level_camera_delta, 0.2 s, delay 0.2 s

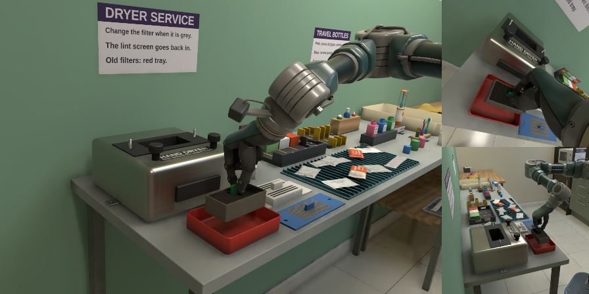R 53 277 649, 0 100 0, -58 0 81, 0, tips 14 40 124, 16 54 125, 6 45 63, -10 43 56, -22 41 51. Base. Camera 372, 2 30 95, 100 -8 0

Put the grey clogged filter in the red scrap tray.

R500539500500500500500t507527488i504474486m500500500r500500500l500500500 B500500500
